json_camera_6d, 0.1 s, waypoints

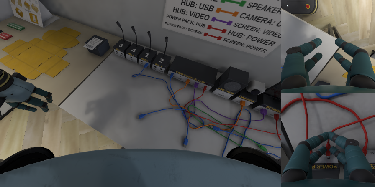R 732 176 507, 0 50 87, -88 -42 24, 0, tips 18 -4 130, 19 5 132, -19 10 130, -19 -11 130. L -368 41 411, 0 50 87, -100 0 0, 27, tips 18 22 131, 19 -21 131, -19 -21 131, -19 21 131. Base. Head 0 60. Camera 568, 0 -50 -87
{"right": {"position": [0.732, 0.176, 0.507], "rotation": [-0.481, 0.759, -0.439, -0.877, -0.417, 0.239], "gripper": 0.000, "thumb": [0.018, -0.004, 0.130], "index": [0.019, 0.005, 0.132], "middle": [-0.019, 0.010, 0.130], "ring": [-0.019, -0.011, 0.130]}, "left": {"position": [-0.368, 0.041, 0.411], "rotation": [0.000, 0.866, -0.500, -1.000, 0.000, 0.000], "gripper": 0.027, "thumb": [0.018, 0.022, 0.131], "index": [0.019, -0.021, 0.131], "middle": [-0.019, -0.021, 0.131], "ring": [-0.019, 0.021, 0.131]}, "base": [0.000, 0.000, 0.000], "head": [-0.001, 1.049]}

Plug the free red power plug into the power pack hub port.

{"right": {"position": [0.732, 0.175, 0.505], "rotation": [-0.468, 0.760, -0.451, -0.884, -0.407, 0.230], "gripper": 0.000, "thumb": [0.018, 0.027, 0.107], "index": [0.019, -0.040, 0.088], "middle": [-0.019, -0.032, 0.093], "ring": [-0.019, 0.032, 0.094]}, "left": {"position": [-0.368, 0.041, 0.411], "rotation": [0.000, 0.866, -0.500, -1.000, 0.001, 0.002], "gripper": 0.027, "thumb": [0.018, 0.022, 0.131], "index": [0.019, -0.021, 0.131], "middle": [-0.019, -0.022, 0.131], "ring": [-0.019, 0.022, 0.131]}, "base": [0.001, 0.000, 0.000], "head": [-0.001, 1.047]}
